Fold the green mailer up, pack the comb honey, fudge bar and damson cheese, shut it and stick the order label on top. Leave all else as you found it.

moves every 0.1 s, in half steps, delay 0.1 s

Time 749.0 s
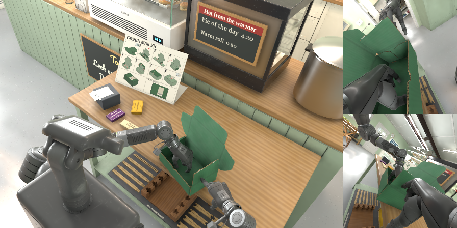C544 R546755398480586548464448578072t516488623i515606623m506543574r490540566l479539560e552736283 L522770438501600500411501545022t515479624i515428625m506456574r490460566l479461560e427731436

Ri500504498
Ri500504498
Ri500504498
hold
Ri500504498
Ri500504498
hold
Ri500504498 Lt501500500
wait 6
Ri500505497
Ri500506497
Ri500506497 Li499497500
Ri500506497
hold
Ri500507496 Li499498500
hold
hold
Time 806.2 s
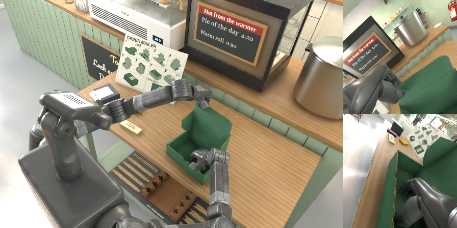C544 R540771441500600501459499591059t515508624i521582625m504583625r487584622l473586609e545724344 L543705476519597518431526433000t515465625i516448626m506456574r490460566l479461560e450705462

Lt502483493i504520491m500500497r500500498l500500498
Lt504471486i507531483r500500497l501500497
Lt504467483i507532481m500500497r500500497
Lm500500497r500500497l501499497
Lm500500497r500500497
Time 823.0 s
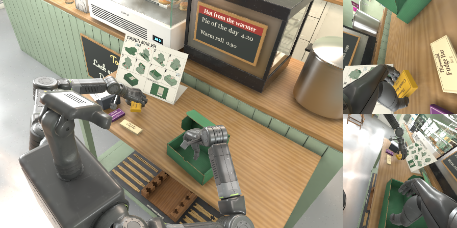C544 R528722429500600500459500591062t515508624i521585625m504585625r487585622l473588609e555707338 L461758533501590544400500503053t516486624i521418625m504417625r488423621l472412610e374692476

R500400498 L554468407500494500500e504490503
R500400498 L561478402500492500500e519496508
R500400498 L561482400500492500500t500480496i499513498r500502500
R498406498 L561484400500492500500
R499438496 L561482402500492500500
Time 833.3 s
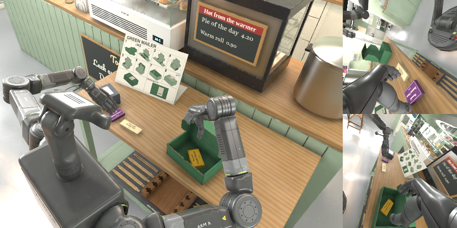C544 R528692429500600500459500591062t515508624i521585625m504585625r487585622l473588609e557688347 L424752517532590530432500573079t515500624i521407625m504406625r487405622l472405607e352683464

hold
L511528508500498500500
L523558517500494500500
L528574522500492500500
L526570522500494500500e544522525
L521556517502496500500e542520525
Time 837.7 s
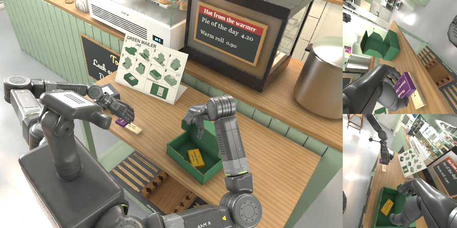C544 R528692429500600500459500591062t515508624i521585625m504585625r487585622l473588609e557688347 L451752496520590538412499548050t515485624i521421625m504420626r488427622l472424609e352683464

L583484425500474498500e549506532
L583484425500476498500
L582484427500474500500
L585486425500474500500
L589484424500472498500
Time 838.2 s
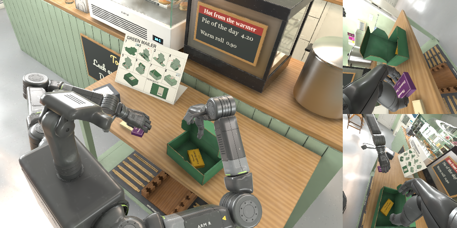C544 R528692429500600500459500591062t515508624i521585625m504585625r487585622l473588609e556688347 L472749477511590542404499528050t515485624i521421625m504420626r488427622l472424609e366686473

L587484426500472498500
L587484422500474498500
L587484422500474500500
L585484423500474500500e651522498
L585484421500474500500e654518485
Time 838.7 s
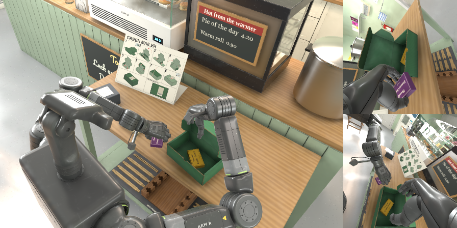C544 R528692429500600500459500591062t515508624i521585625m504585625r487585622l473588609e556688347 L495745459502590543400500505050t515485624i521421625m504420626r488427622l472424609e398694480

L585484423502474498500e651514470
L585484423502474500500e648510457
L585484425500476500500
L583486425500476500500t500480497
L556490448500484498500
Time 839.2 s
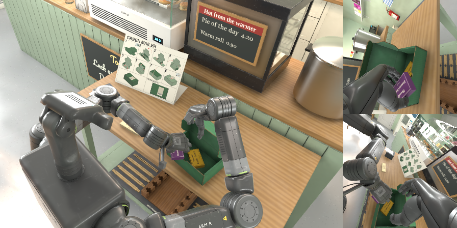C544 R528692429500600500459500591062t515508624i521585625m504585625r487585622l473588609e556688347 L517742440492590542402500482050t515485624i521421625m504420626r488427622l472424609e436698472

L524492474
hold
L495498503500500500500
hold
L498498500
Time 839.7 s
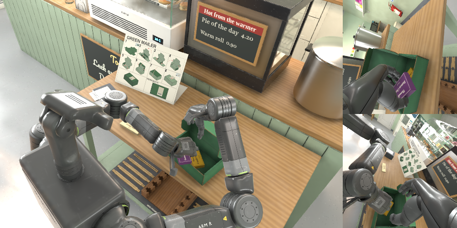C544 R528692429500600500459500591062t515508624i521585625m504585625r487585622l473588609e557688347 L522741436490590542403500477050t515486624i521421625m504420626r488427622l472424609e447699466

L510502510
L538514536
L559528559e505502495
L564538564e510506492
L556548556e511514488
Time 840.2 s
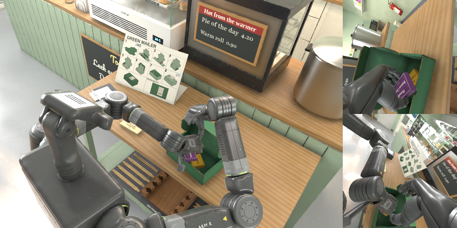C544 R528692429500600500459500591062t515508624i521585625m504585625r487585622l473588609e556688347 L530746444489590542403499477050t515486624i521421625m504420626r488427622l472424609e448699465

L541560539e509526486
L527564526e507528485
L515558515
L509548508
L501536504
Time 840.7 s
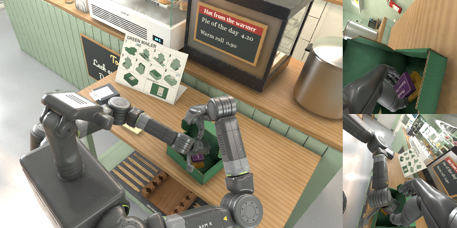C544 R528692429500600500459500591062t515508624i521585625m504585625r487585622l473588609e557688347 L539760452489590542403499477050t514486624i521421625m504420626r488427622l472424609e450704462

L500524500
hold
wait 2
Lt502479496i499513498m501507498
hold
L496498501
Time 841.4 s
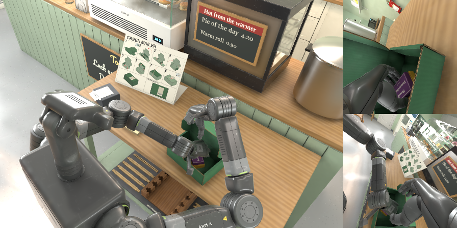C544 R528692429500600500459500591062t515508624i521585625m504585625r487585622l473588609e557688347 L540765453490590542403500477050t515486624i521421625m504420625r488427622l472424609e450708461

hold
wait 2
Lt501487498i500508499m500504499
Lt500498500i500501500m500501500
Lt500501500i500499500m500499500r500499500l500499500
Lt500501500i500499500m500499500r500498500l500498500
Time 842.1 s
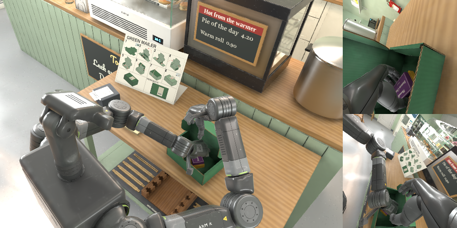C544 R528692429500600500459500591062t515508624i521585625m504585625r487585622l473588609e557688347 L539765453490590542403500477051t515486624i521420625m504420625r488427622l472424609e450708461

Lt500501500i500498500m500498500r500497500l500497500
Lt500502500i500498500m500497500r500497500l500497500
Lt500508500i500493500m500493500r500490500l500490500
Lt500507500i500494500m500495500r500488500l501491500
Lt500504500
hold
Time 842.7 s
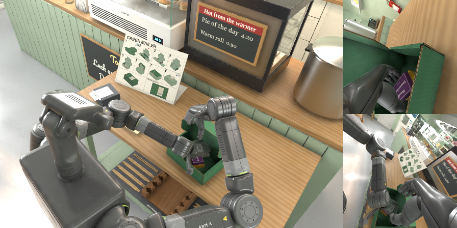C544 R528692429500600500459500591062t515508624i521585625m504585625r487585622l473588609e556688347 L539765453490590542403500477067t515494624i521413625m504413625r487414622l472413609e450708461

Ll500499500
hold
Ll500498500
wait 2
L496478497
L495454497
L487432491
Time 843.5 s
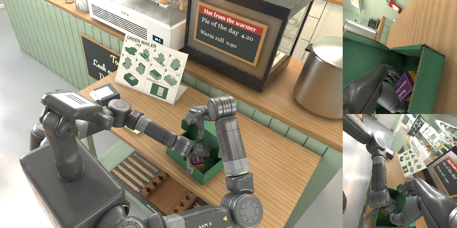C544 R528692429500600500459500591062t515508624i521585625m504585625r487585622l473588609e556688347 L539762452490590542403500477067t515494624i521412625m504413625r487412622l473411609e450707461

L477426481e497464516
L461432463e492468517
L443440450e489476516
L426454440500498500500e485488513
L417466444498496500500e481494514
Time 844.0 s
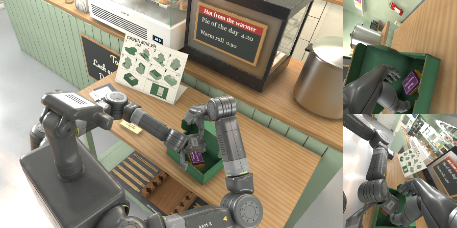C544 R528692429500600500459500591062t515508624i521585625m504585625r487585622l473588609e557688347 L530746444490590542403501477067t515494624i521412625m504413625r487412622l473411609e448700465

L414482491495488497500
L416496540491480496500
L416504573487476493500
L418508583485476493500
L419508586486474491500e388500536
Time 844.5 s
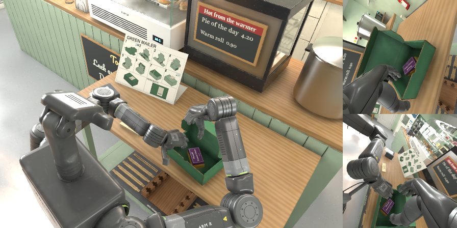C544 R528692429500600500459500591062t515508624i521585625m504585625r487585622l473588609e557688347 L509744449490593535407503464067t515494624i521412625m504413625r487412622l473411609e433701473

L422506582487474491500e390494529
L422506580487476491500e388492520
L422506582485476493500e385492511
L422506582485474493500e389488504
L422506582487474491500e395484497
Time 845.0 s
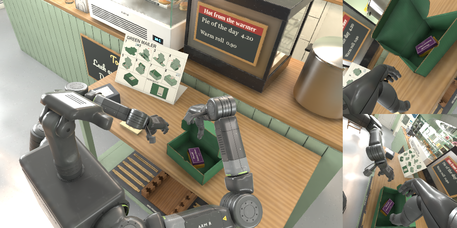C544 R528692429500600500459500591062t515508624i521585625m504585625r487585622l473588609e557688347 L489746470491598520417504444067t515494624i521412625m504413625r487412622l473411609e404700479

L424506582487476491500e398480491
L422508580487476491500e403478486
L422506582487476491500
L422506580487474491500
L422504580487474491500
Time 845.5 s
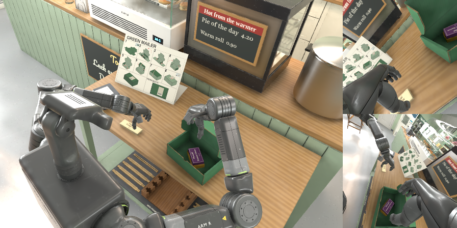C544 R528692429500600500459500591062t515508624i521585625m504585625r487585622l473588609e557688347 L469749490496600507432502427067t515494624i521412625m504413625r487412622l473411609e378695477

L428504575487478491500
L454502548493486494500
L482498517
L500498498
hold
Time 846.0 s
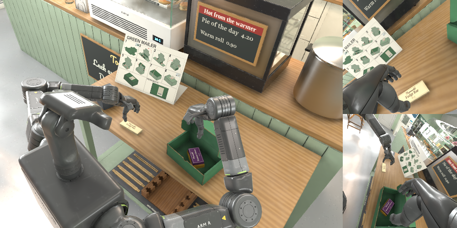C544 R528692429500600500459500591062t515508624i521585625m504585625r487585622l473588609e556688347 L457750503500600500442500418067t515494624i521412625m504413625r487412622l473411609e365691472

hold
hold
hold
L501496496
hold
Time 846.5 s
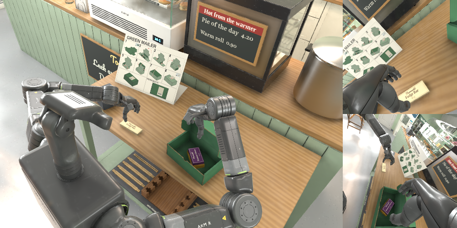C544 R528692429500600500459500591062t515508624i521585625m504585625r487585622l473588609e556688347 L457750503500600500442500418067t515494624i521412625m504413625r487412622l473411609e365691472

hold
L501498496
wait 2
L498530498500498500500
L495564497
L493582494500496500500
